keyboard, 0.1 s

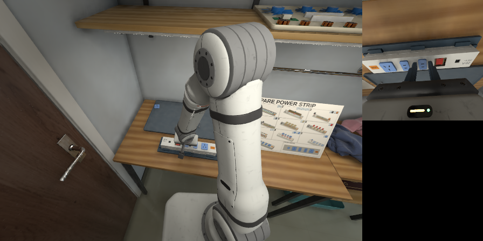R 30 655 420, 6 94 34, -99 0 16, 29. Base. Camera 726, 0 74 67, 100 0 0

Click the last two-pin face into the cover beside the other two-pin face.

> w1 k2 z8
